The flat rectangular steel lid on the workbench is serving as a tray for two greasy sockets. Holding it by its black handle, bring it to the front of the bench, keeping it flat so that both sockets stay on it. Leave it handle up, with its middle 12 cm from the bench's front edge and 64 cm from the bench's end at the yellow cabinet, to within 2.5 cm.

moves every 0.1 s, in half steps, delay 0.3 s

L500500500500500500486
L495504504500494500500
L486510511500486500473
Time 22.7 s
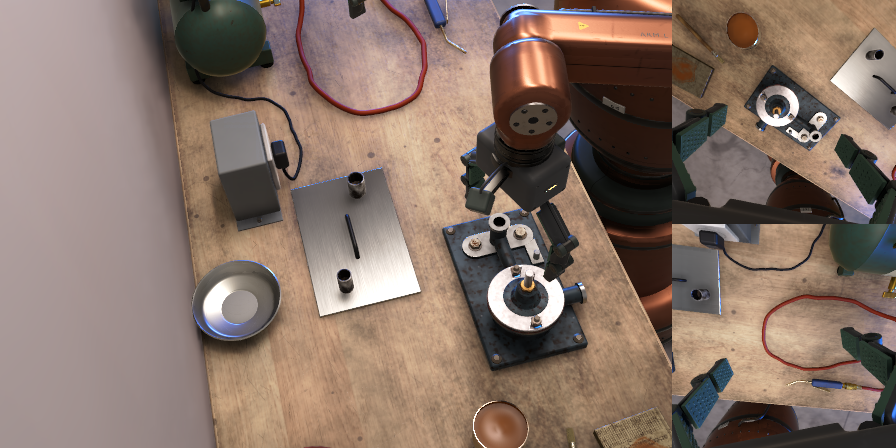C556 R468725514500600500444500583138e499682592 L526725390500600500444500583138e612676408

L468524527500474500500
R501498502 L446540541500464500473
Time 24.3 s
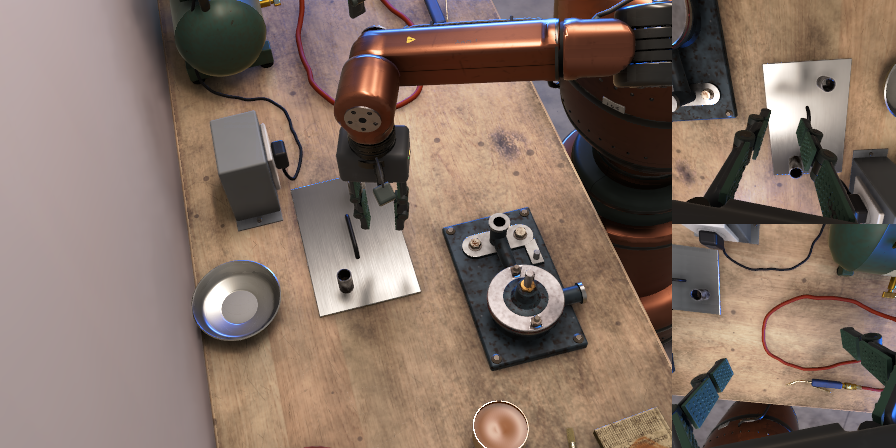C556 R468725514500600500444500583138e499682592 L480761425501600500400501504040e568690432

L473520521500478503500
L489508509
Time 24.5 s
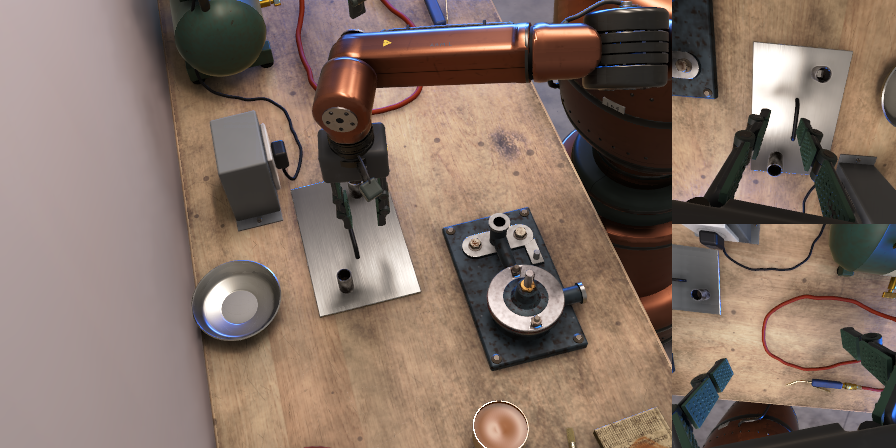C556 R468725514500600500444500583138e499682592 L473767431501600500401501489040e561696438

hold
hold
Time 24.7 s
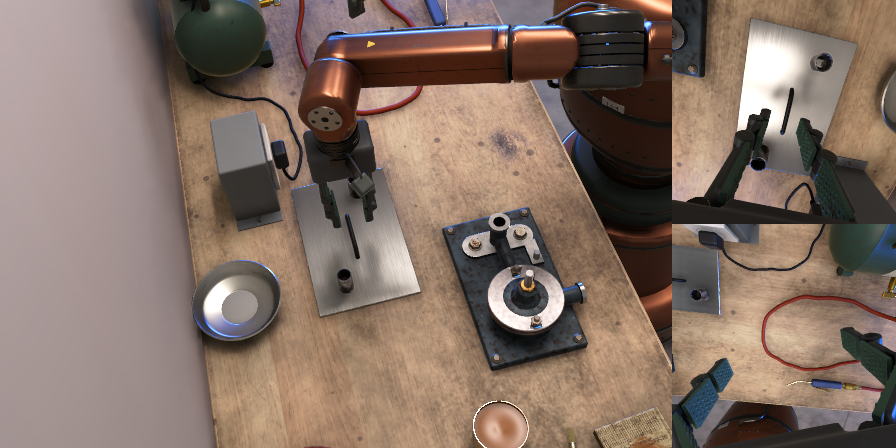C556 R468725514500600500444500583138e499682592 L470769433500600500402500480040e559699441

hold
hold
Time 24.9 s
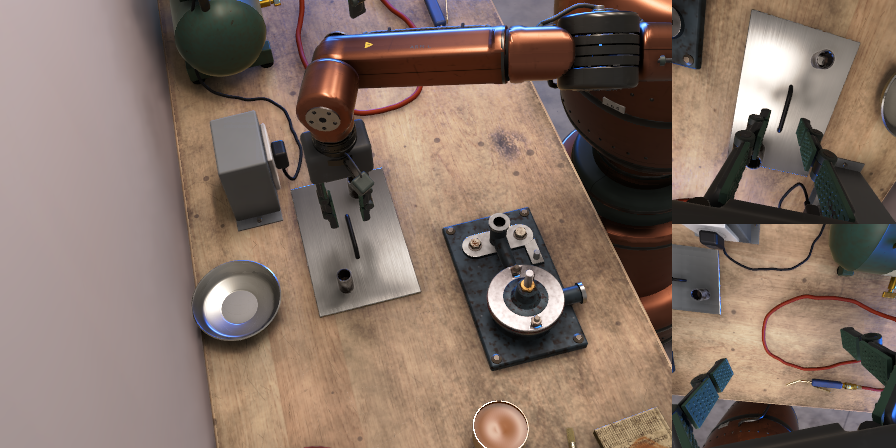C556 R468725514500600500444500583138e499682592 L469769434500600500402500479040e558699442

hold
hold
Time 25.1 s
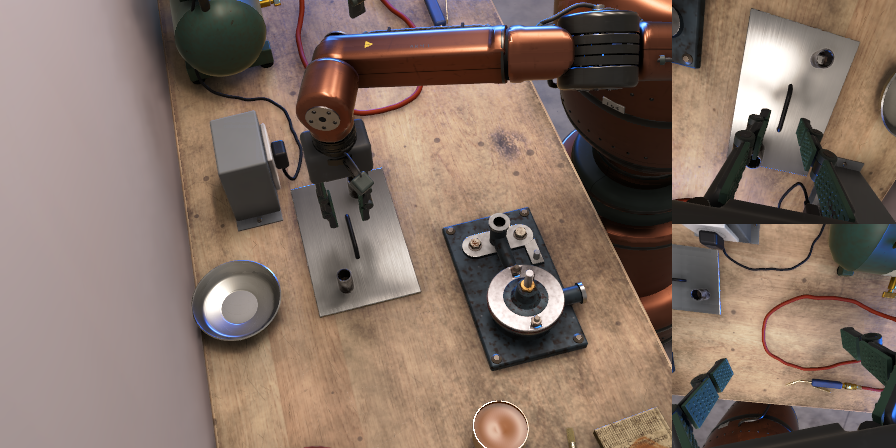C556 R468725514500600500444500583138e499682592 L469769434500600500402500479040e558699442

L502498499
hold
hold
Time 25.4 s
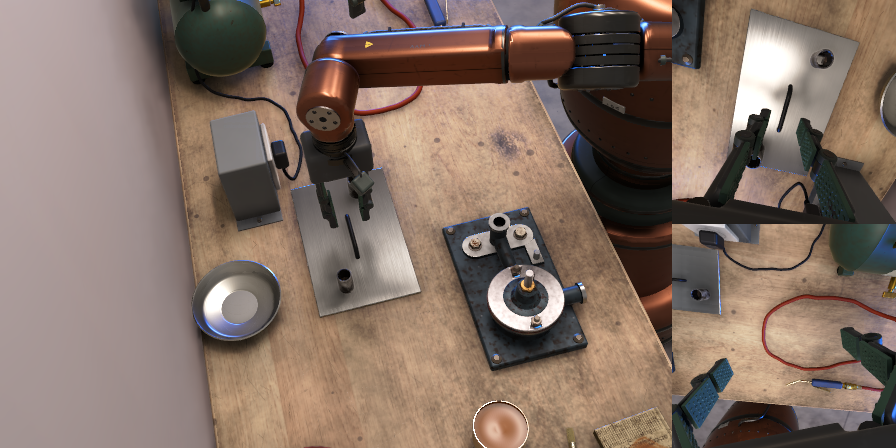C556 R468725514500600500444500583138e499682592 L469769434500600500402500479040e558699441

hold
L501500502500500500485
L501512502
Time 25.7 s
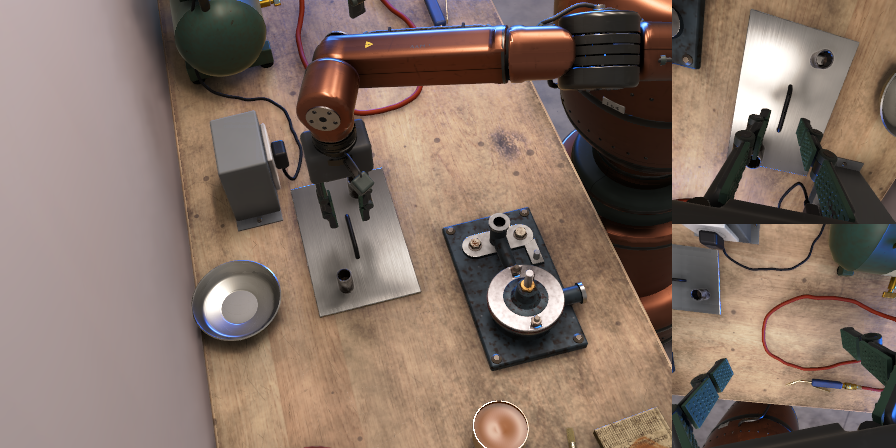C556 R468725514500600500444500583138e499682592 L469769433500600500402500479040e558699441

L502526499
L502550499
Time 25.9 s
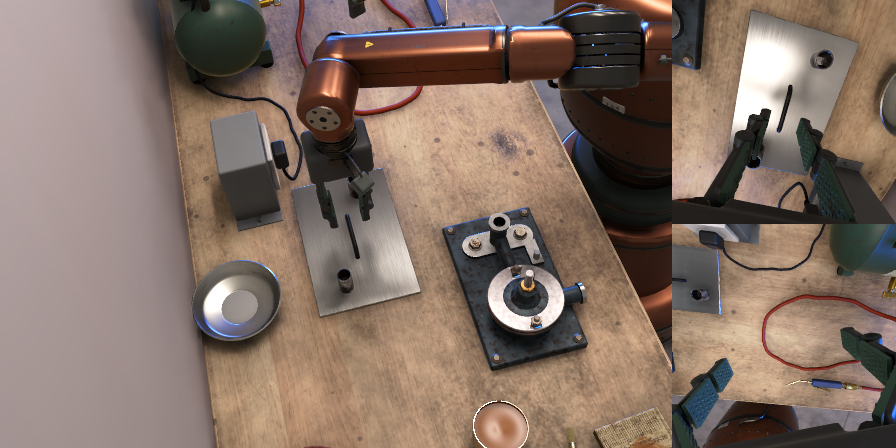C556 R468725514500600500444500583138e499682592 L469769433500600500402500479039e558699441

L499564498e497516492
L501560502
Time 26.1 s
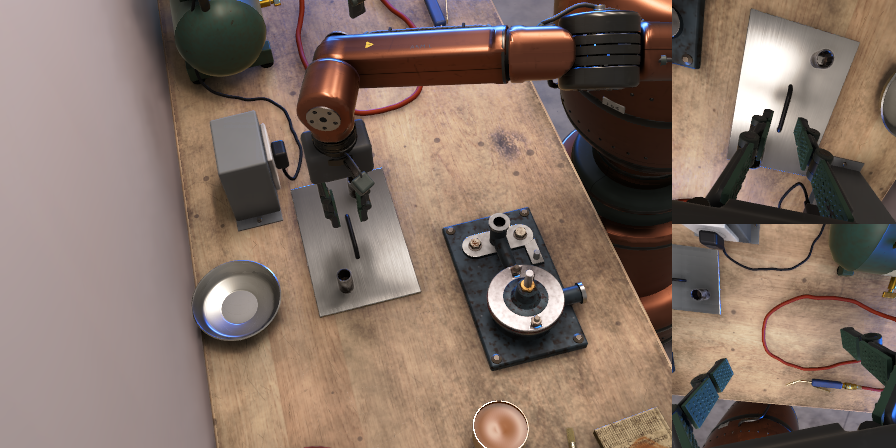C556 R468725514500600500444500583138e499682592 L469771434500600500402500479025e558700441

L501544502
L501522502
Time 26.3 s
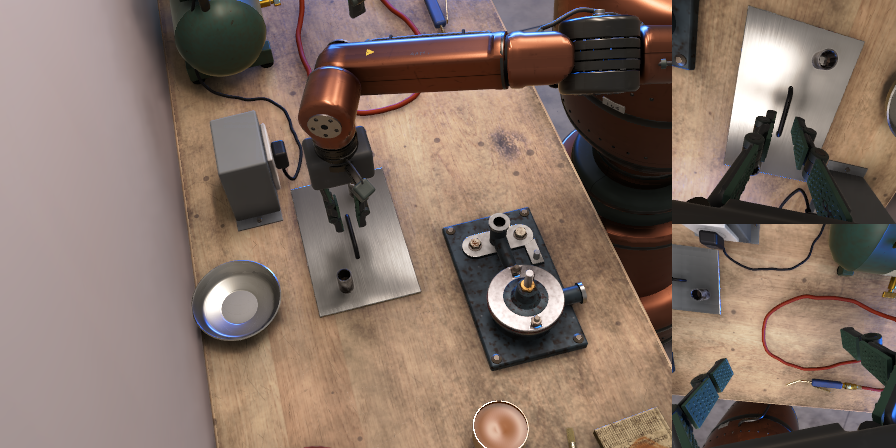C556 R468725514500600500444500583138e499682592 L469776433500600500402500479025e558701440

L502508499
hold
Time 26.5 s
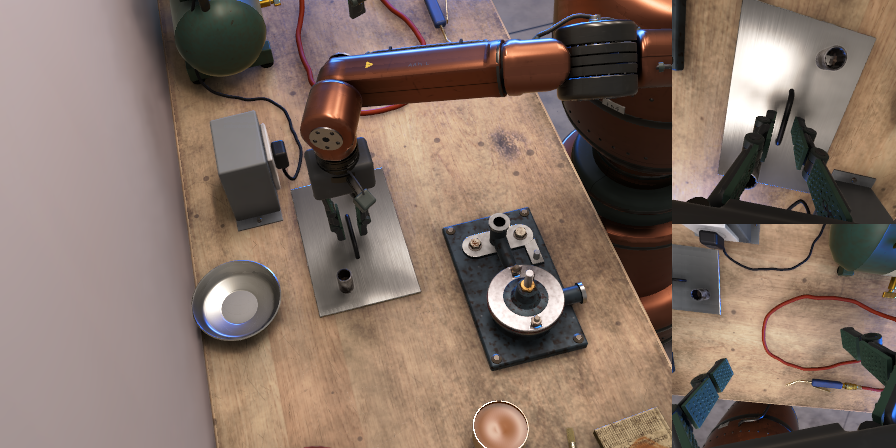C556 R468725514500600500444500583138e499682592 L469781434500600500402500479025e558702440

L500498500500500500475
hold
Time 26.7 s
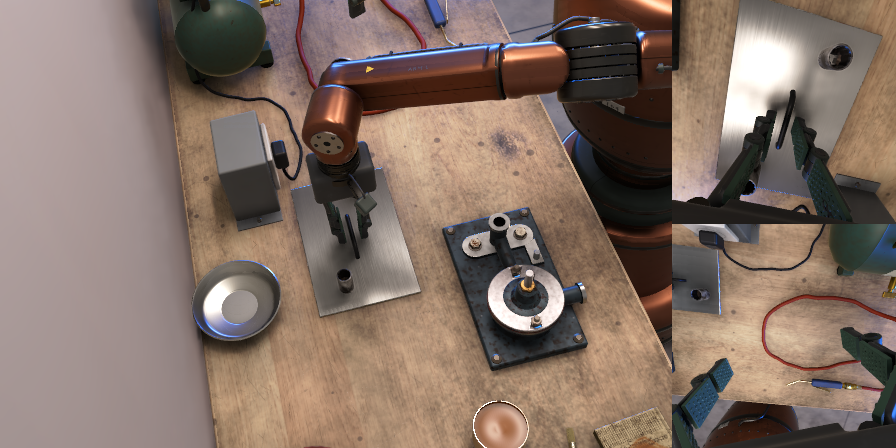C556 R468725514500600500444500583138e499682592 L469782433500600500402500479025e558703439

hold
hold
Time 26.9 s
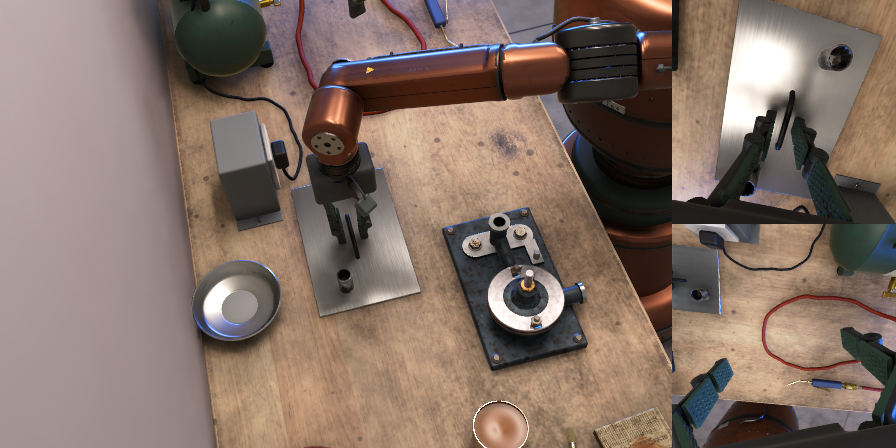C556 R468725514500600500444500583138e499682592 L469782433500600500402500479024e558702439

hold
hold
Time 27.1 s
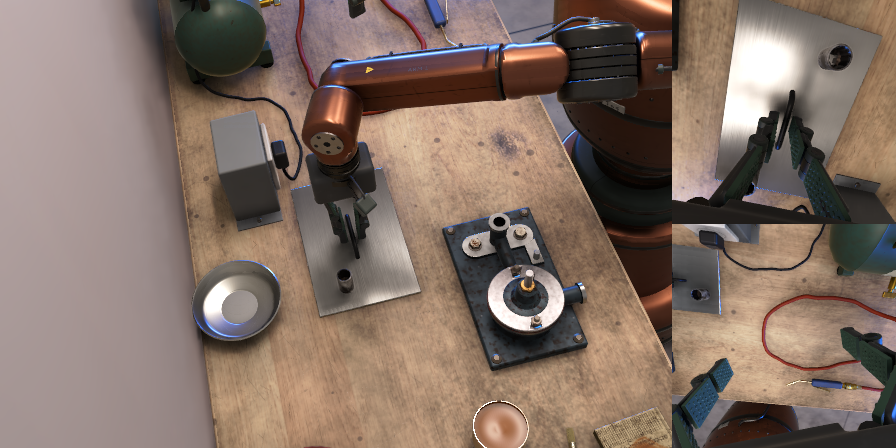C556 R468725514500600500444500583138e499682592 L469782433500600500402500479010e558703439

hold
L500494500
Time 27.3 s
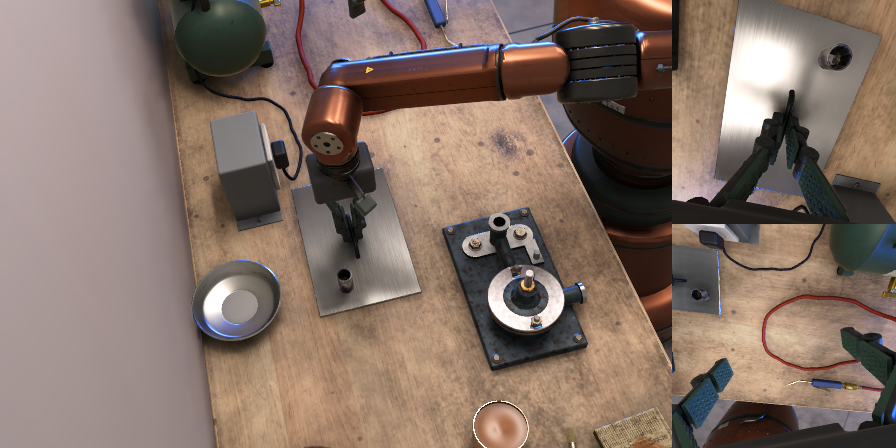C556 R468725514500600500444500583138e499682592 L469782433500600500402500479007e558703439

L502486499
L503470500
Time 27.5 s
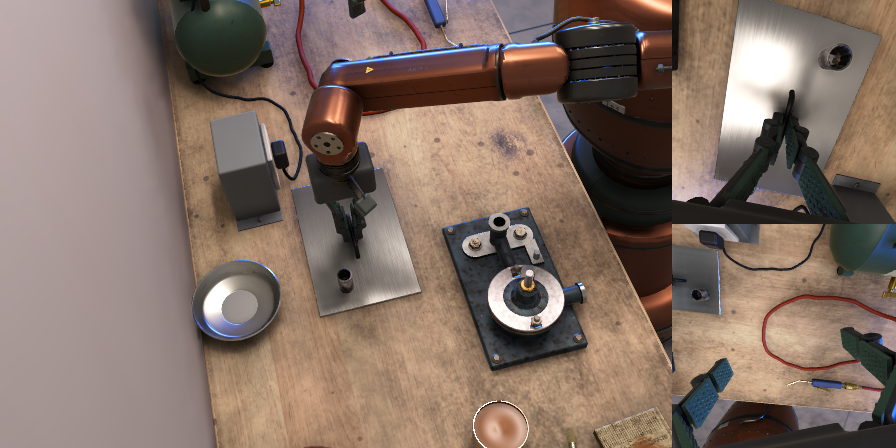C556 R468725514500600500444500583138e499682592 L469782433500600500402500479007e558703439

L508454501
L512444503
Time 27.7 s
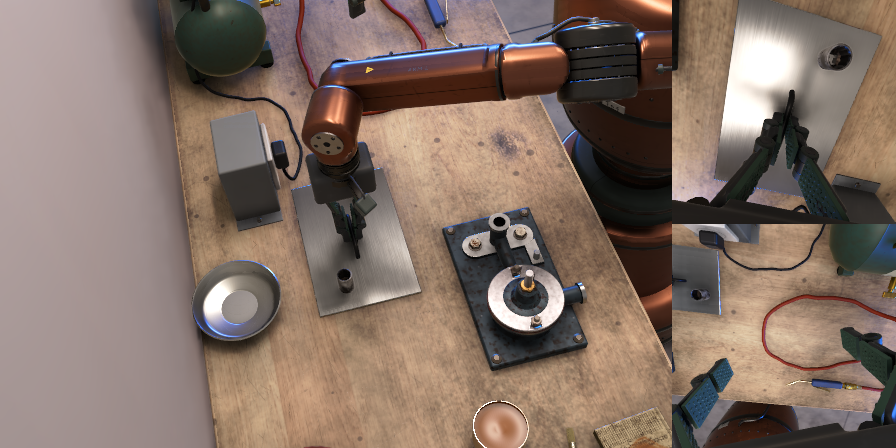C556 R468725514500600500444500583138e499682592 L469782433500600500402500479007e558703439

L516444505
L514454505
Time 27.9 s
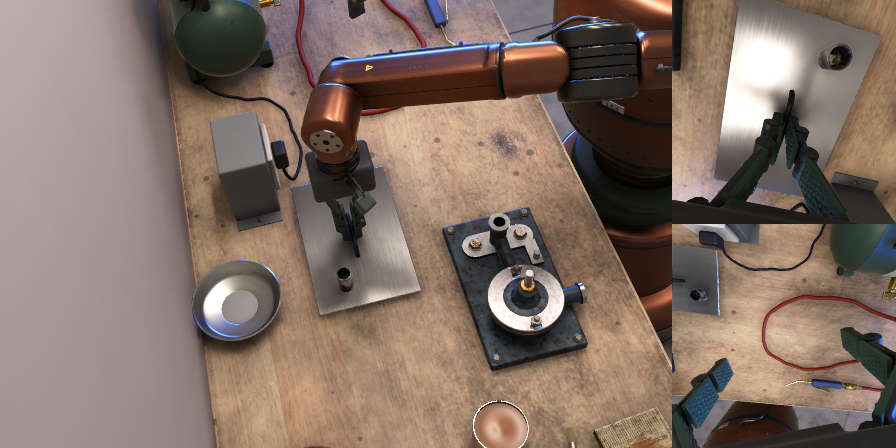C556 R468725514500600500444500583138e499682592 L469779433500600500402500479007e558701439

L512468503
L508484501e505488504
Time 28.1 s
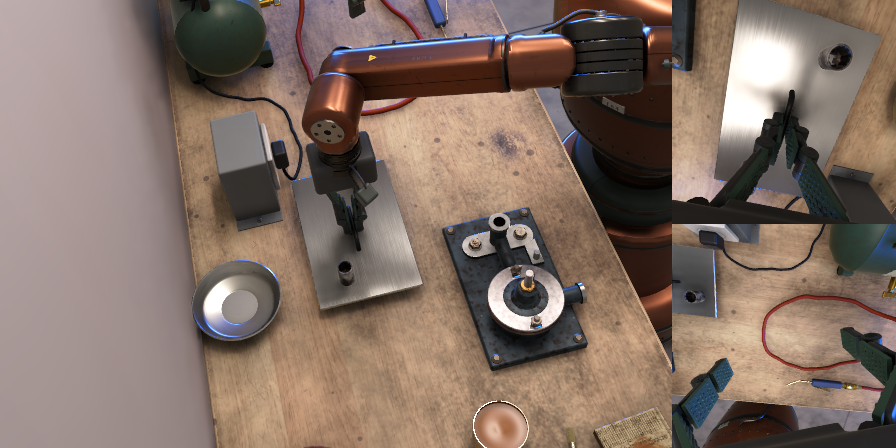C556 R468725514500600500444500583138e499682592 L471774434500600499402500479007e560698439

Le501494504
hold
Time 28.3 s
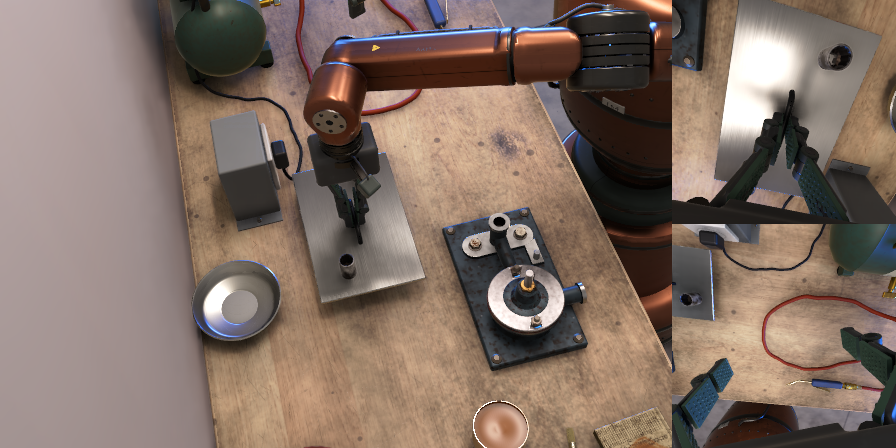C556 R468725514500600500444500583138e499682592 L472771434500600499402500479007e561697439

hold
hold
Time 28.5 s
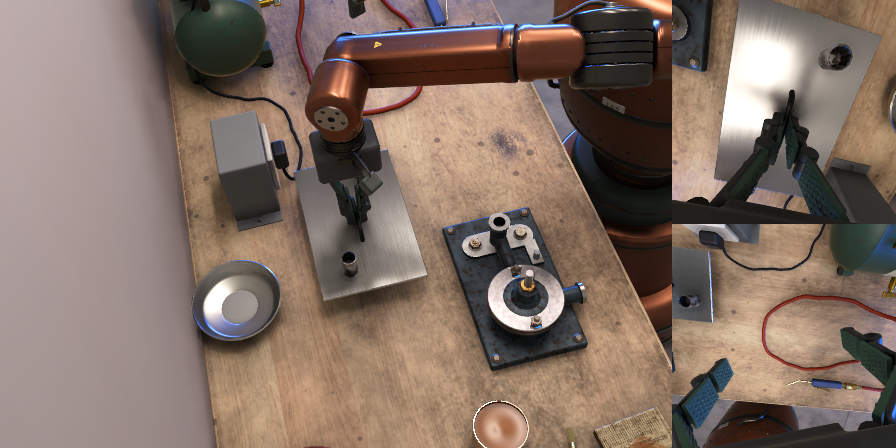C556 R468725514500600500444500583138e499682592 L472770434500600500402500479007e561696439

L506496508
L512496516
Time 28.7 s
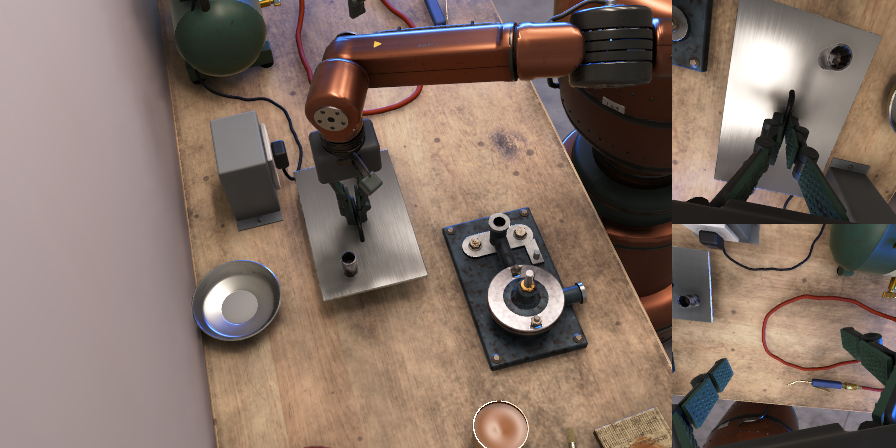C556 R468726514500600500444500583138e499682592 L472770434500600500402500479007e561696439

L523496533501502502500
L535496549e528466481
L550496568502504499500
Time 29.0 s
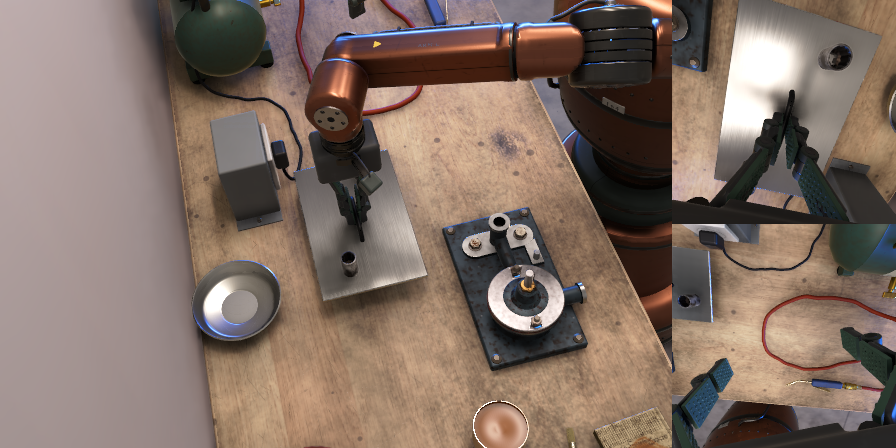C556 R468725514500600500444500583138e499682592 L472770435500600500402500479007e562695439

L563496582502504499500
L576496593502506499500
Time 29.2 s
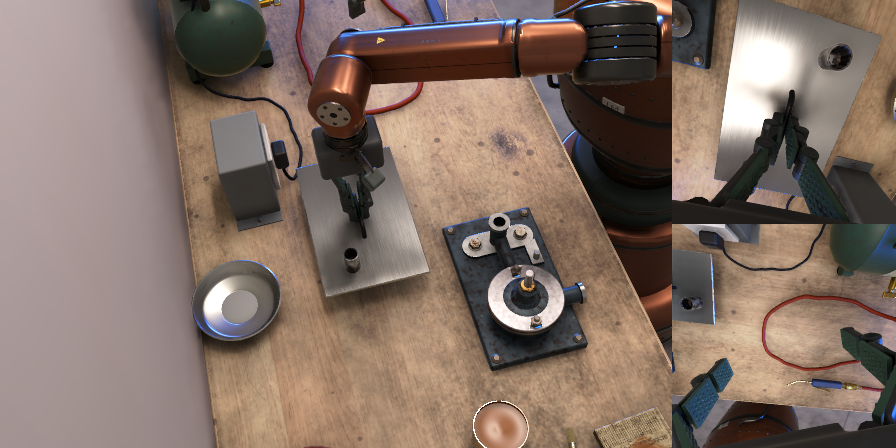C556 R468725514500600500444500583138e499682592 L474770437500600500402500480007e564692438

L586496598502506499500e553434507
L590496597502506499500e552434515
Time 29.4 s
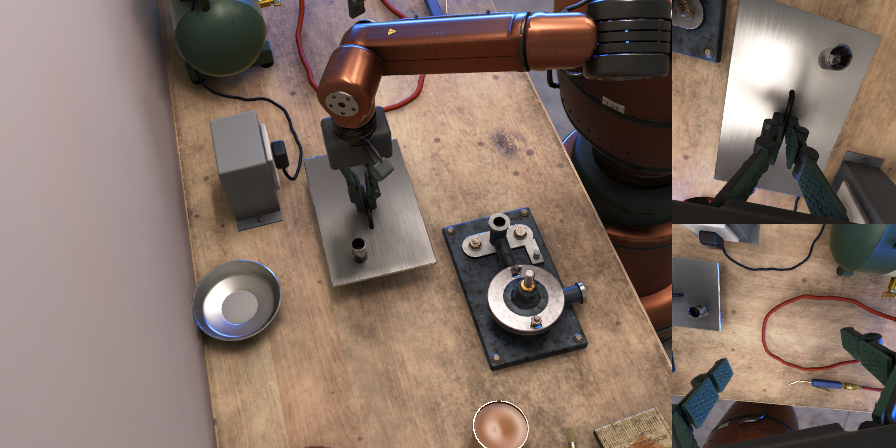C556 R468725514500600500444500583138e499682592 L479770443500600500402500481007e568688437

L595496594502506499500e550438519
L597496590502506499500e552442518
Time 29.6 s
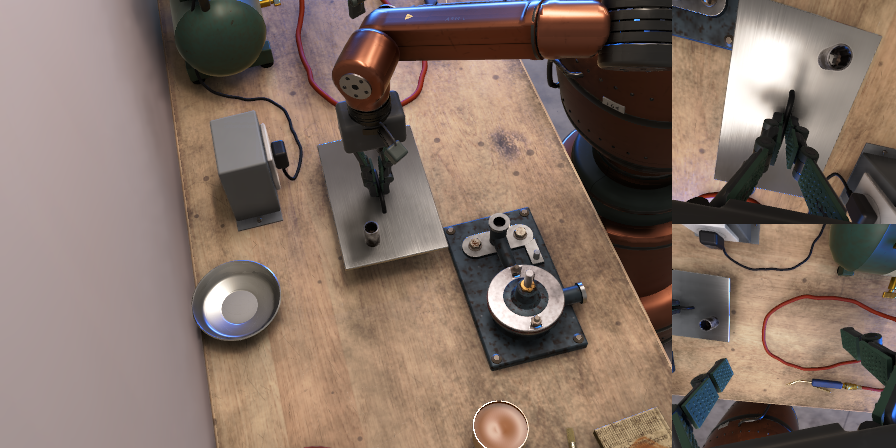C556 R467726514500600500444500583138e499682592 L485770452500600500402499482007e573682437

L601496586502506499500e551456504
L603498582502506499500e548466493
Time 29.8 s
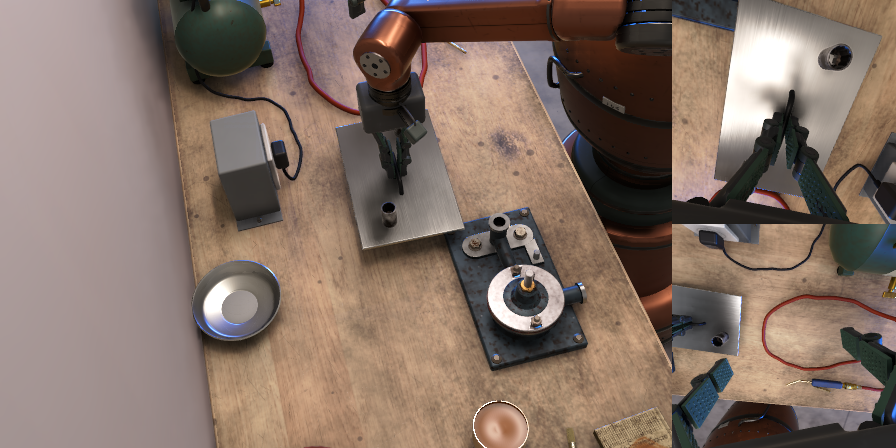C556 R468725514500600500444500583138e499682592 L493770460499600500401499484007e577676439

L605502578502506499500
L601510569502506499500
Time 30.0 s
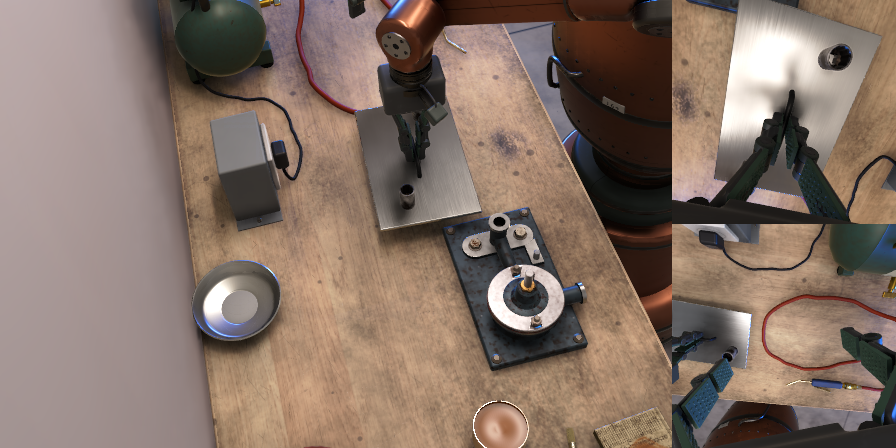C556 R468725514500600500444500583138e499682592 L502770468499600500401499486007e582671440

L594518559
L575530546500504497500
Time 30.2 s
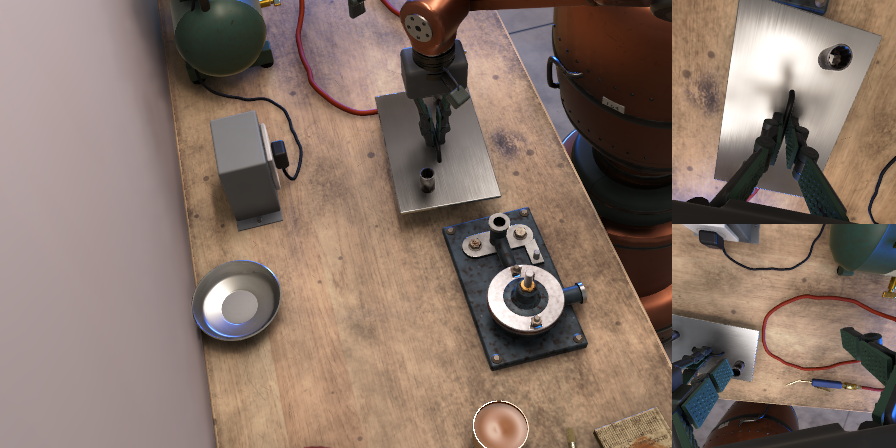C556 R468725514500600500444500583138e499683592 L511770475499600500401499488007e586668439

L556538533
L532544518
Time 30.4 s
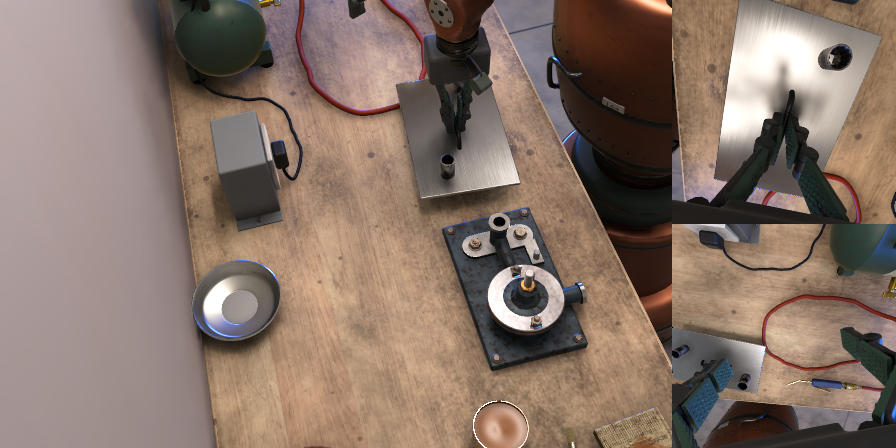C556 R468725514500600500444500583138e499682592 L520772481499600500401499489007e590665440

L517540509
L507532502e487502513
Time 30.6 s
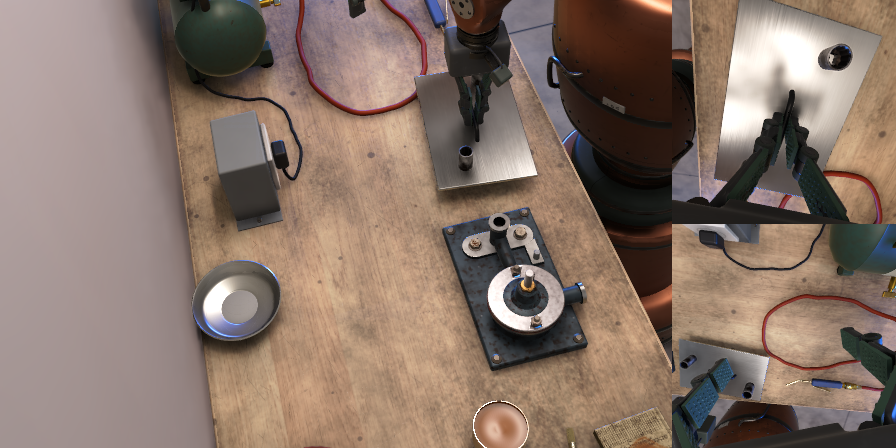C556 R468725514500600500444500583138e499682592 L527774485500600500400500490007e591664441

L503520500e491500512
L500510500e496498508
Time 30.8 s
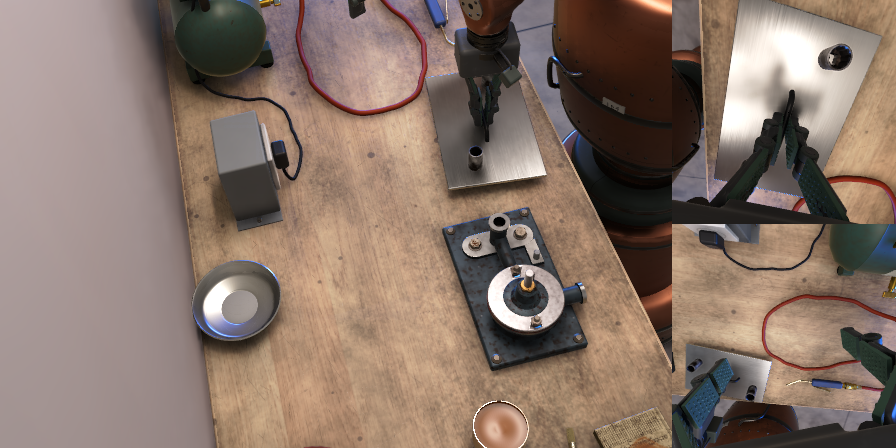C556 R468725514500600500444500583138e499683592 L529779486500600500400500491007e590665442

Le498500501
hold
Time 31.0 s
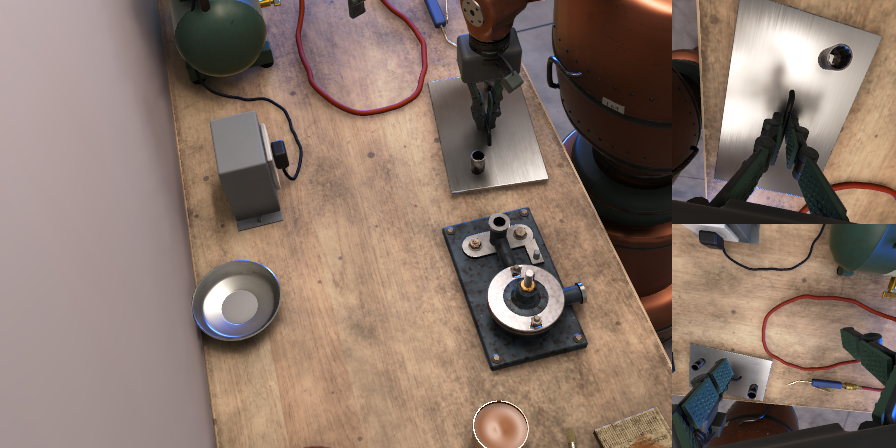C556 R468725514500600500444500583138e499682592 L530782487501600500400501491007e589665443

hold
hold
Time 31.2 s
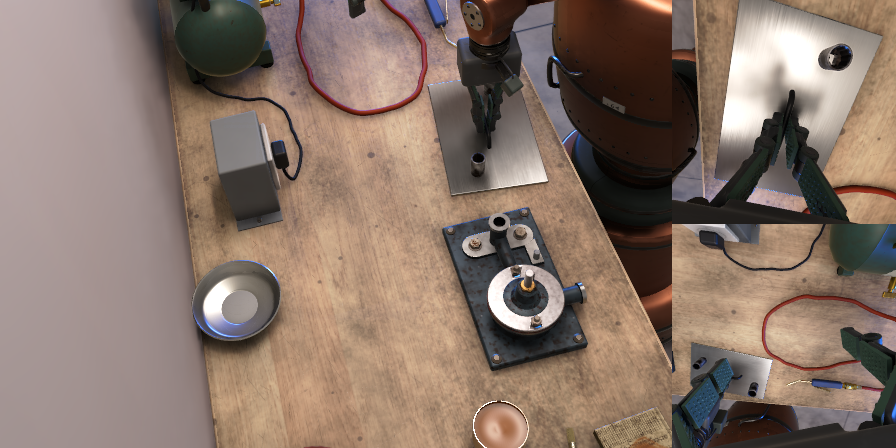C556 R468725514500600500444500583138e499682592 L530782487500600500400501491007e588664443

L500504500500500500519
hold
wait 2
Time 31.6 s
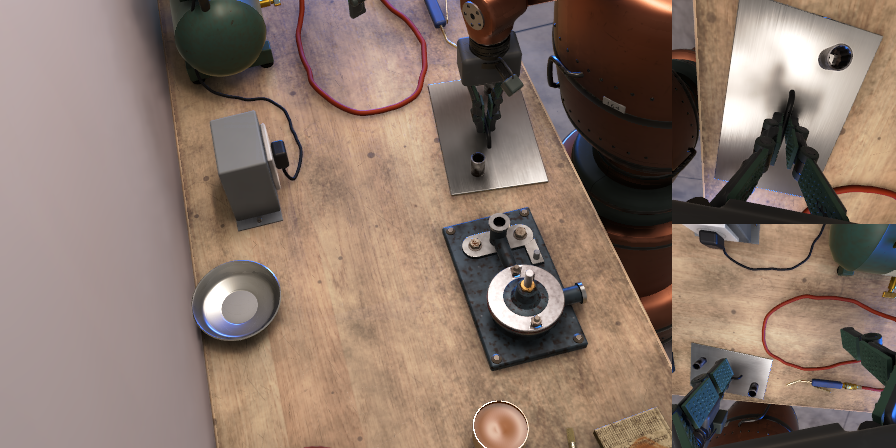C556 R468725514500600500444500583138e499682592 L530782487500600500400500491007e588664443

hold
hold
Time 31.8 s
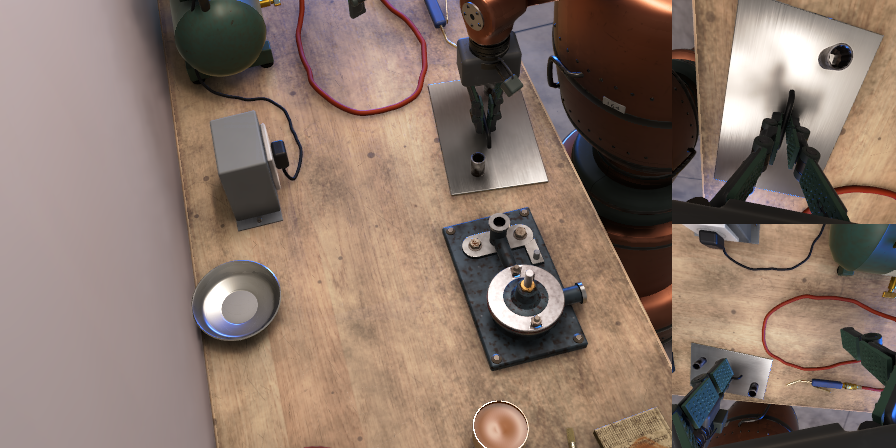C556 R468725514500600500444500583138e499682592 L529783487501600500400501491016e588665444

L502492499500500500520
L502482499
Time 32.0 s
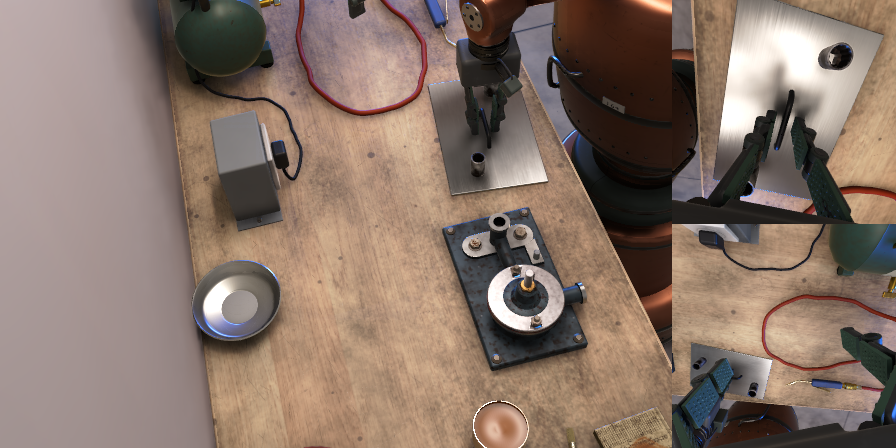C556 R468725514500600500444500583138e499682592 L529783487501600500400501491026e588665444

L501458502500500503538
L501432502
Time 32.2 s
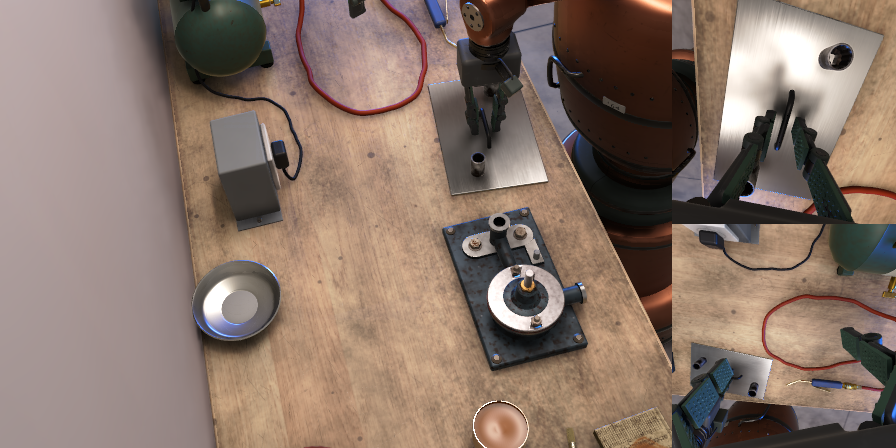C556 R468725514500600500444500583138e499682592 L530783487501600500400501491026e588665443

L501410502500500500500e533496464
L500400500e532500460
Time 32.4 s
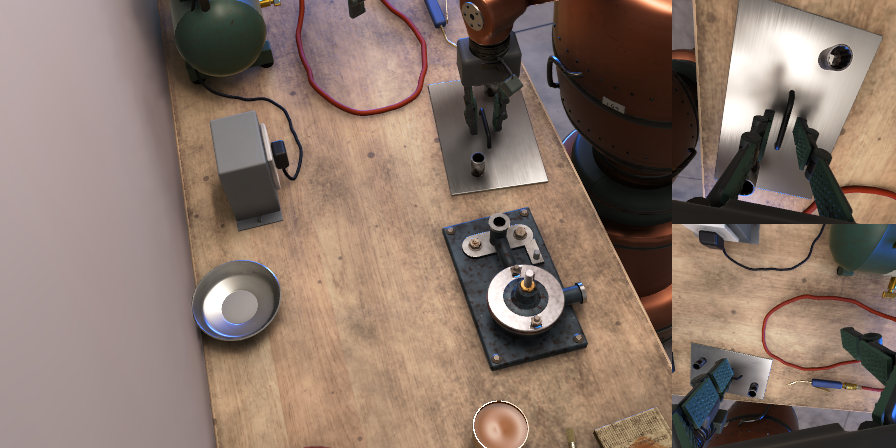C556 R468725514500600500444500583138e499682592 L530781486501600500400501491038e590664443

L502412499e524502466
L500434500e517500479
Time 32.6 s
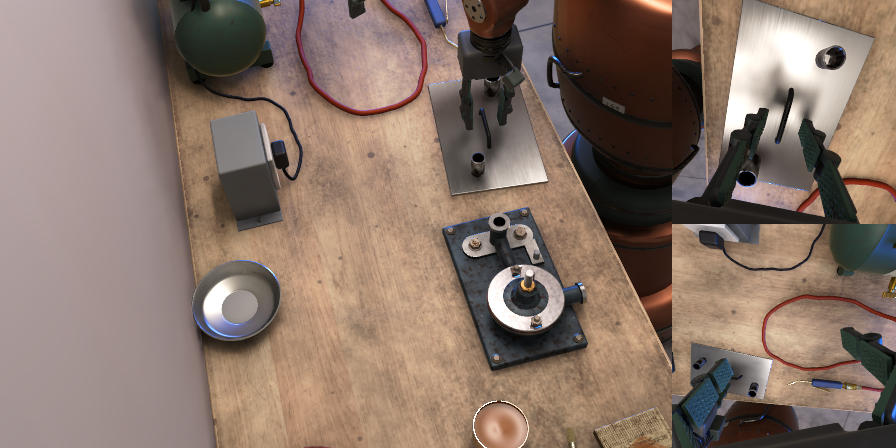C556 R468725514500600500444500583138e499682592 L530775487499600500400499491055e593662441

L501460502e509502485
L500482500e501504492
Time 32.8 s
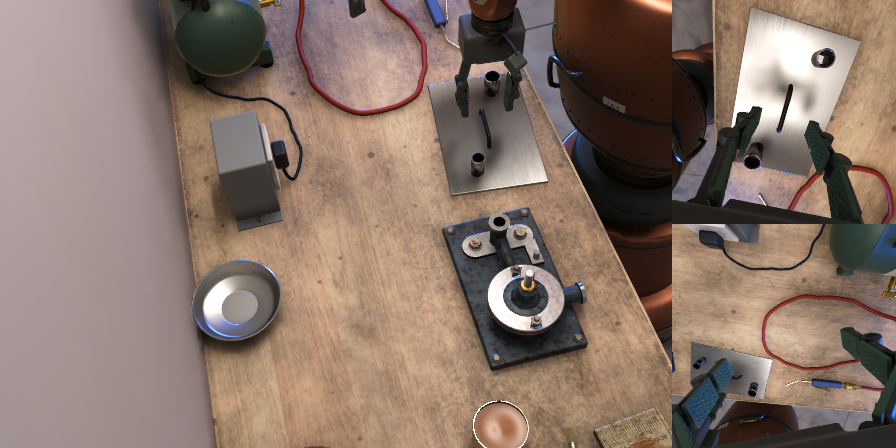C556 R468725514500600500444500583138e499682592 L530766487500600500400500491065e596663437

Le500502497
hold
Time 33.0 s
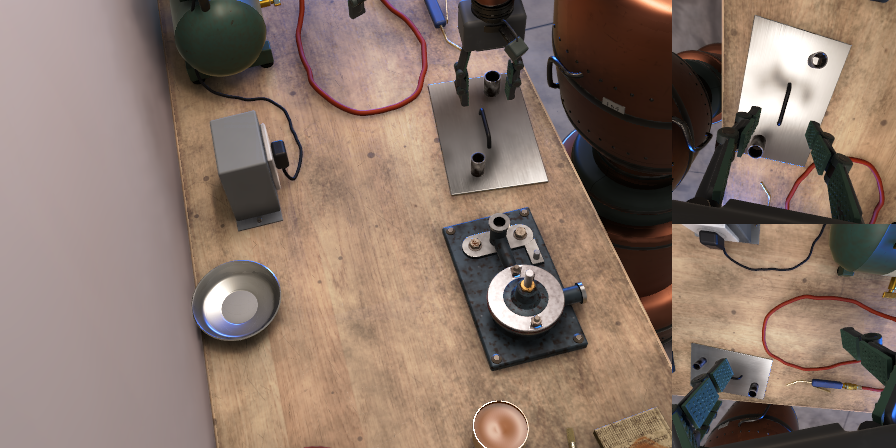C556 R468725514500600500444500583138e499682592 L530760487500600500400500491065e597663436

hold
hold
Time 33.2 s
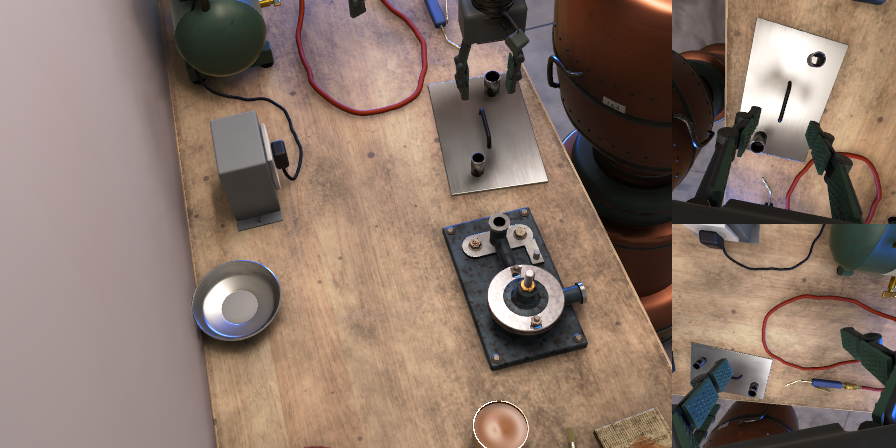C556 R468725514500600500444500583138e499682592 L530759487500600500400500491065e597663436

hold
hold
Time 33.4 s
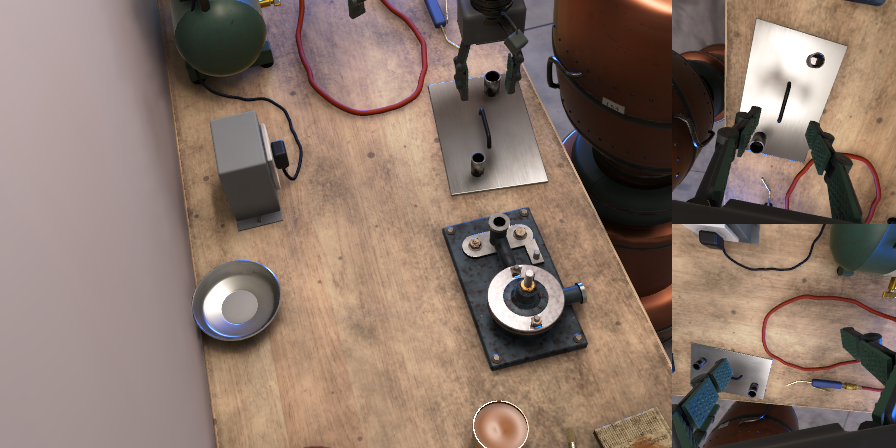C556 R468725514500600500444500583138e499682592 L530759487500600500400500491065e597663436

hold
hold
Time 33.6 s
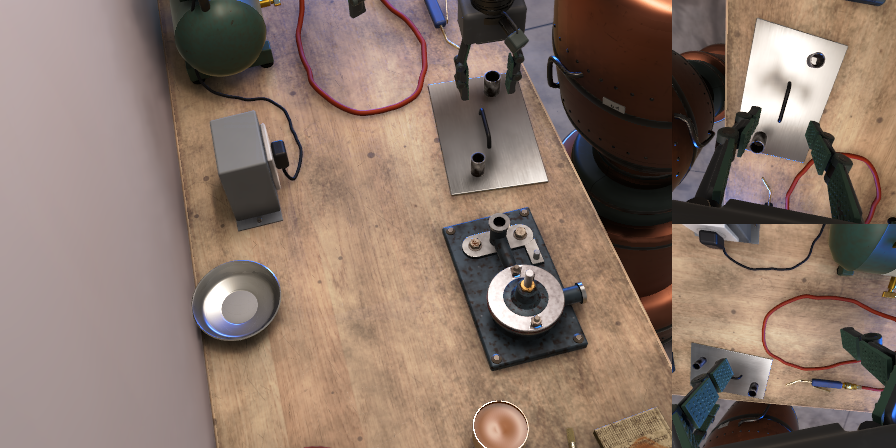C556 R468725514500600500444500583138e499682592 L530759487500600500400500491065e597663436

hold
hold
